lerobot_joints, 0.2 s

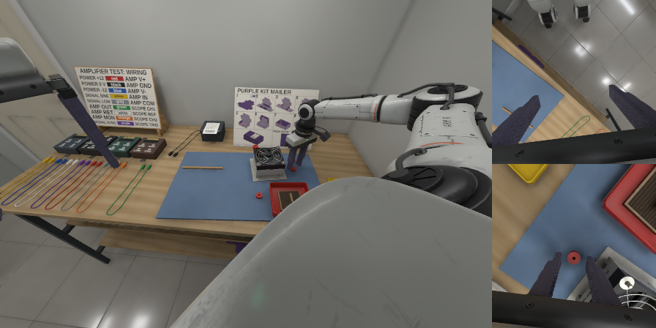R joints 38 93 -59 86 94 -70 10, 340 -601 43, 0 0 -100, 28 96 0, 44. L joints 125 11 -98 77 124 -97 66, 441 15 363, 0 0 -100, 0 100 0, 128. Torso joints 395. Base. Head -47 43. Camera 127 -60 549, 50 -53 -68, -73 -69 0
{"right_j1.pos": 38.4, "right_j2.pos": 92.6, "right_j3.pos": -58.7, "right_j4.pos": 86.4, "right_j5.pos": 93.6, "right_j6.pos": -69.7, "right_j7.pos": 9.9, "right_grip.pos": 35, "left_j1.pos": 125.5, "left_j2.pos": 10.6, "left_j3.pos": -98.4, "left_j4.pos": 76.8, "left_j5.pos": 124.1, "left_j6.pos": -96.7, "left_j7.pos": 65.7, "left_grip.pos": 100, "t1.pos": 394.6, "forward.pos": 0.0, "left.pos": 0.0, "turn_left.pos": 0.0, "pan.pos": -46.5, "tilt.pos": 42.9}

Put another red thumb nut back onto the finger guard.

{"right_j1.pos": 38.5, "right_j2.pos": 92.5, "right_j3.pos": -58.6, "right_j4.pos": 86.2, "right_j5.pos": 93.7, "right_j6.pos": -70.0, "right_j7.pos": 9.3, "right_grip.pos": 35, "left_j1.pos": 125.5, "left_j2.pos": 10.6, "left_j3.pos": -98.4, "left_j4.pos": 76.8, "left_j5.pos": 124.2, "left_j6.pos": -96.7, "left_j7.pos": 65.7, "left_grip.pos": 100, "t1.pos": 394.6, "forward.pos": 0.0, "left.pos": 0.0, "turn_left.pos": 0.0, "pan.pos": -46.5, "tilt.pos": 42.9}
